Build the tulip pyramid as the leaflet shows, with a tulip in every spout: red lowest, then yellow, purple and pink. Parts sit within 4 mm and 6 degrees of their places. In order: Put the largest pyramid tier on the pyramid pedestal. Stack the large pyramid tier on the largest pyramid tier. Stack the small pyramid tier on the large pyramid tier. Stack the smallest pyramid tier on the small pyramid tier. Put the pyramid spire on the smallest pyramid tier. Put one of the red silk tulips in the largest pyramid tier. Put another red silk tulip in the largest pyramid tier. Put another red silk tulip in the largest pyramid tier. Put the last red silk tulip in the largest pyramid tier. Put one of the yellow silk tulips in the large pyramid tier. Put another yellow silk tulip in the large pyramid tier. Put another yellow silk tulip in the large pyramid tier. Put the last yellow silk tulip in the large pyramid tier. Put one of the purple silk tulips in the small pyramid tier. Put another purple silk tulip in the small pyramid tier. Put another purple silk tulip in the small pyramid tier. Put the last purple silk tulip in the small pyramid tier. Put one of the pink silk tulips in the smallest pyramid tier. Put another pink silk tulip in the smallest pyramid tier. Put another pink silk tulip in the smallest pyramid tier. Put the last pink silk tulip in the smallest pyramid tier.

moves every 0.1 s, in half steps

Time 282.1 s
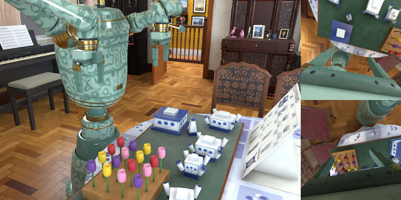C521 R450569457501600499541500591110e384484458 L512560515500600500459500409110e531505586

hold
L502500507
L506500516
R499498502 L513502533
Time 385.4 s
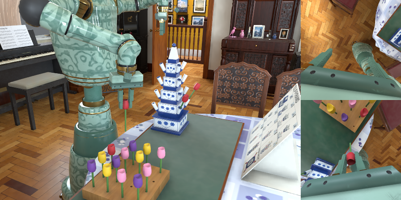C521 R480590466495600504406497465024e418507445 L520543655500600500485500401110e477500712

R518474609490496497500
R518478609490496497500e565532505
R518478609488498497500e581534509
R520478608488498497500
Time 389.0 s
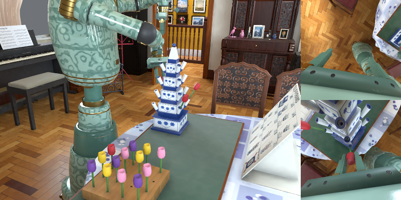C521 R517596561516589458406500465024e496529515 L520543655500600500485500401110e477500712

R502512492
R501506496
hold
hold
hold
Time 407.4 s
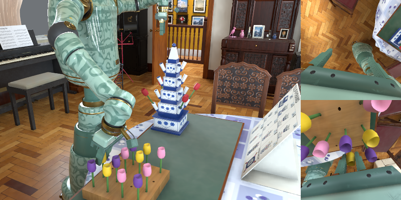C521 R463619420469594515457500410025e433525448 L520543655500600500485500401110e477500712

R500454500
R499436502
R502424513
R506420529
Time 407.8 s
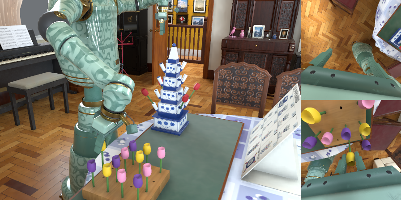C521 R463606421470594515457500410025e427517446 L520543654500600500485500401110e477500712

R514422552502500499500
R520426573504500495500
R526436589505500491500
R528444598508502488500
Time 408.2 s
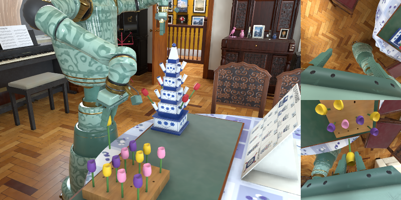C521 R467591435474595515457503410025e419508445 L520543655500600500485500401110e477500712

R528454602509502484500
R530458605509502482500
R529462608509500482500
R528466610509500482500
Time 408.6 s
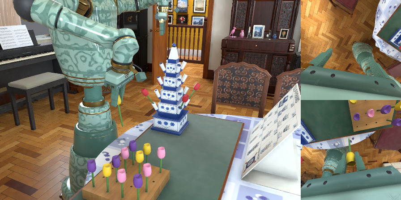C521 R473582456486597520457512410025e413503445 L520543655500600500485500401110e477500712

R528470610510500480500
R531470609508500479500
R531472609508500479500
R532472610508500479500
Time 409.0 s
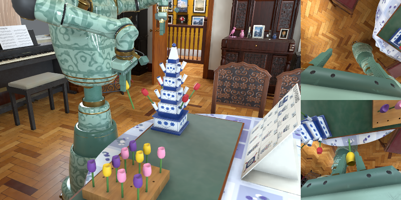C521 R479576479500597525460523411025e413502445 L520543655500600500485500401110e477500712

R532472610508500479500
R535472608508498479500
R536474604508498481500
R535476600507498483500e562532502
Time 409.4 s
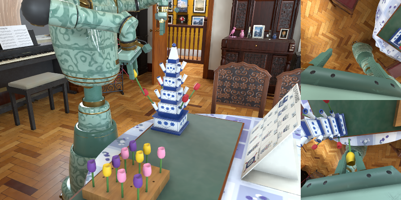C521 R486570502513595530465532412025e421507444 L520543655500600500485500401110e477500712

R532482589505500489500
R529488573504500495500
R524500553
R521508535501500498500
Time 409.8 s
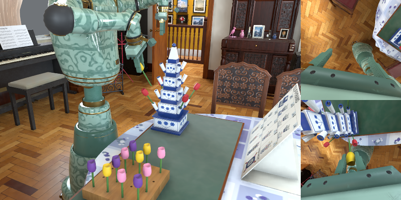C521 R493568518517593532467536413025e435514446 L520543655500600500485500401110e477500712

R515512519
R508512509
R503508503
R502506501
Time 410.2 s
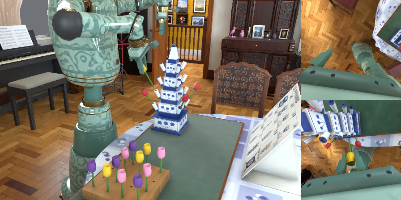C521 R495570520518593532467536413025e439516447 L520543655500600500485500401110e477500712

hold
hold
hold
R501504498
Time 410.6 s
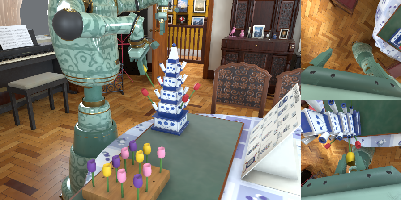C521 R495571520518593532467536413025e439517447 L520543655500600500485500401110e477500712

R502510499499500498500
R506516502
R510520503
R513524504
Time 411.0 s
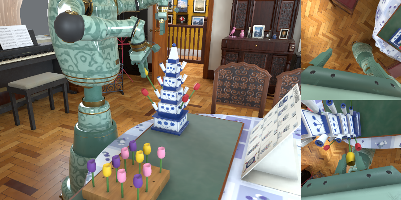C521 R497575521519593532468536413025e440518448 L520543655500600500485500401110e477500712

R515526505
R515528506
R515528506
R511520505
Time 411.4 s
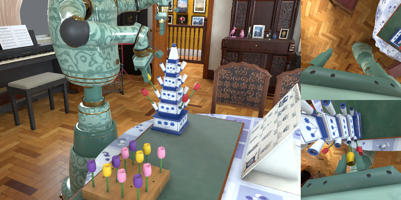C521 R500581522518593532468536413025e443522449 L520543655500600500485500401110e477500712

R508512502
hold
hold
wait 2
R500502500
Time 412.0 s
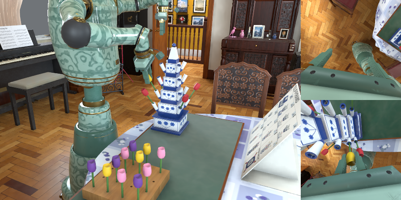C521 R501582522519593532468536413025e444523450 L520543655500600500485500401110e477500712

hold
hold
R500502500500500500514
hold
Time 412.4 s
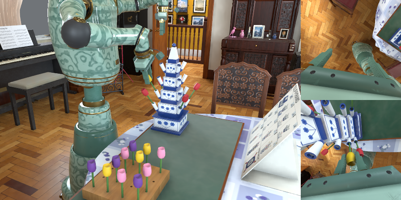C521 R501582522519593532468536413039e444523450 L520543655500600500485500401110e477500712

hold
hold
R499498502
hold
hold
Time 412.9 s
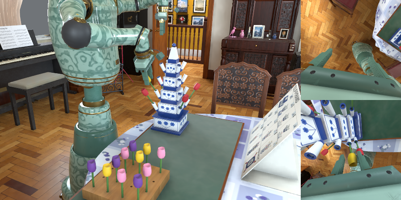C521 R501582522519593532468536413039e444523450 L520543655500600500485500401110e477500712

hold
R495490496
R487480494
R479468492
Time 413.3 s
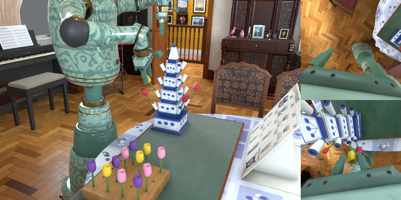C521 R499579522519593532468536413039e443522449 L520543655500600500485500401110e477500712

R476462489
R480466482499502502500
R488476469499504502500
R499488446498510506500
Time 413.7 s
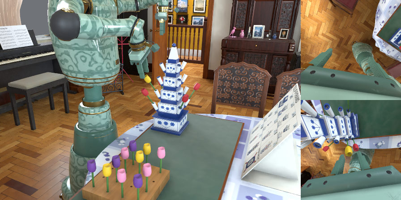C521 R496573516519593531465536413039e437517447 L520543655500600500485500401110e477500712

R506496423497516510500
R509506405497524512500
R510514395496528513500
R505522391495530515500
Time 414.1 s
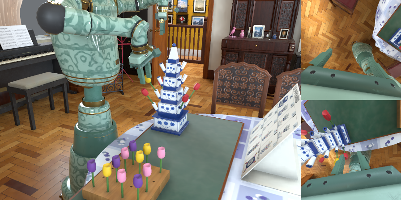C521 R498575496515595526447530420039e429512445 L520543655500600500485500401110e477500712

R501526392494532515500
R494532394494532515500
R489538397494532515500
R488544399494532515500
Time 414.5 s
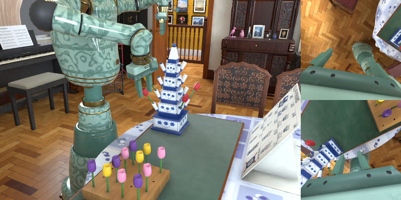C521 R497582473510598519427520434039e424510445 L520543655500600500485500401110e477500712

R489546401495532515500
R496546401495530515500
R500548402494530515500
R503550403493530517500
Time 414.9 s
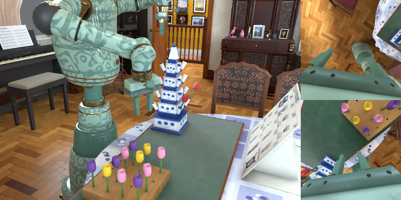C521 R496593452502599515413509452039e426512445 L520543655500600500485500401110e477500712

R506550408494530515500
R508548417495524511500e543528509
R508548429495516509500e545526511
R509542448494508505500
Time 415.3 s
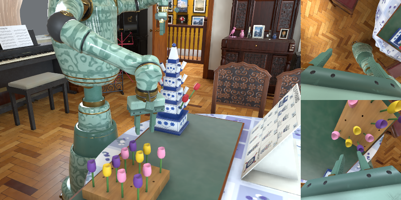C521 R498603435496599513406500466039e435518447 L520543654500600500485500401110e477500712

R508538467
R505528485498502499500
R501520496
R500512500
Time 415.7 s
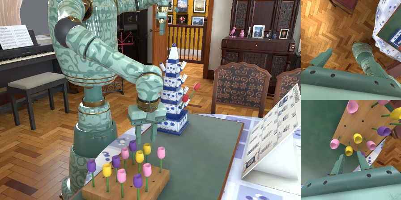C521 R498608432496599512405500468039e439522448 L520543655500600500485500401110e477500712

R502506501
R502502501
hold
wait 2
R501508502500498500500
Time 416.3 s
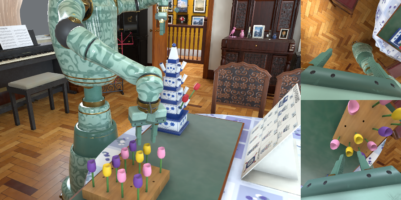C521 R499609432496599512405500467039e439523449 L520543655500600500485500401110e477500712

R505518504
R505532504
R502542501
R498540499
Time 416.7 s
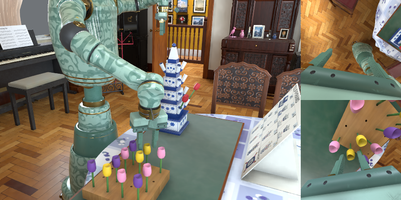C521 R499615432496599512406500467039e442527451 L520543655500600500485500401110e477500712

R500528500
R499514502
hold
hold
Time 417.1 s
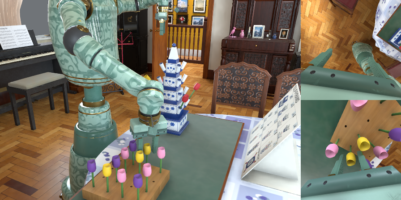C521 R499619433496599512406500466039e444529452 L520543655500600500485500401110e477500712

R498498499500500500482
hold
R500500500
hold
R500500500500500500495
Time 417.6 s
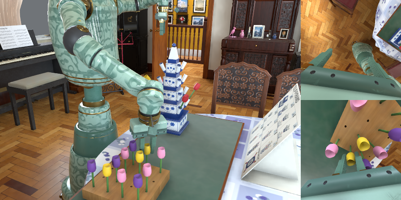C521 R499619432496599512406500466024e444529452 L520543655500600500485500401110e477500712

hold
hold
R500490500
R500476500
R500456500
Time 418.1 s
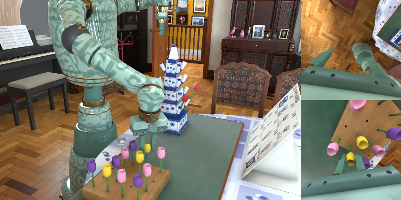C521 R499616432496599512406500466024e443528451 L520543654500600500485500401110e477500712

R501442502
R503432511500498500500
R505430526498498499500
R511428549494498500500
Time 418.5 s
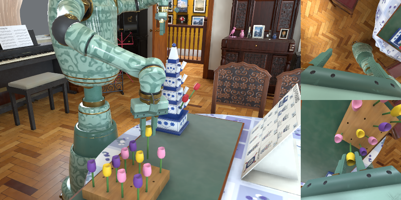C521 R500602436497599510406500466024e438521448 L520543654500600500485500401110e477500712

R514428567488496499500
R516430580484494497500
R516434586482494497500
R515438590482494497500
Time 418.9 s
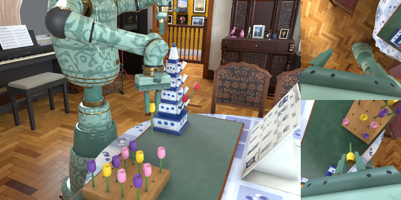C521 R504587453499600497407498463024e434515446 L520543655500600500485500401110e477500712

R515442592482494497500e522488502
R514446594482496497500
R512446595482496497500
R507448596484496497500
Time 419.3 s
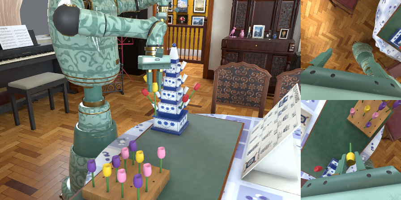C521 R506575473503599484408496460024e440513447 L520543655500600500485500401110e477500712

R504450599487496496500
R502452601487496496500
R500454600487498496500
R497454601488500497500
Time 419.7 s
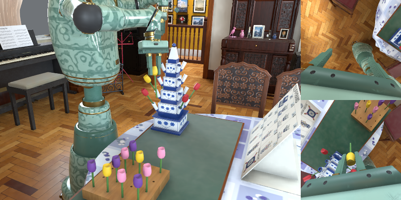C521 R506565493507597475409496459024e453512451 L520543655500600500485500401110e477500712

R493456602490500497500
R490460605491500495500
R489462607493500496500
R489466607495502496500
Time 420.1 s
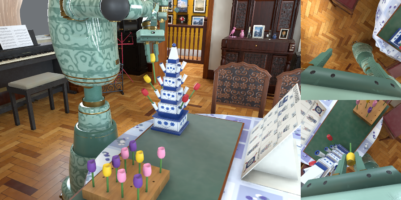C521 R504557516510594469409496460024e472504462 L520543655500600500485500401110e477500712

R491470608495502494500
R495480609495502494500
R498488612497504495500
R507500612499506496500e562480614
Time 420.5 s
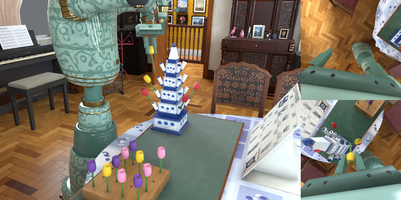C521 R504553538513593465407499462024e489493483 L520543655500600500485500401110e477500712

R518512609499506496500e553504611
R528528602499504496500
R536540592501502496500
R539548572
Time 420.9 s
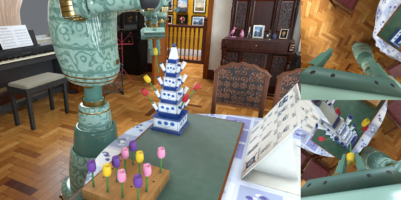C521 R510560559514592463406500465024e499495506 L520543655500600500485500401110e477500712

R539550553
R531548530
R521540513
R512530501e499538498
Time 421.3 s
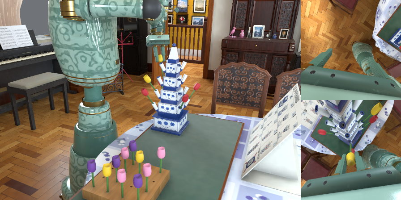C521 R516569564515592463406501465024e500505513 L520543655500600500485500401110e477500712

R505518497
R504510495
R501506496
hold
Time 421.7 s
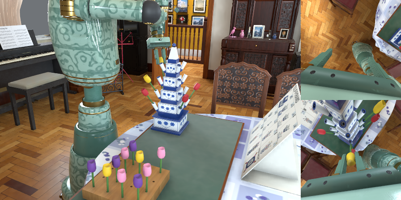C521 R516571564515592464406501465024e500508513 L520543655500600500485500401110e477500712

hold
hold
R501504496498500499500
R503508490
R503514488498500499500
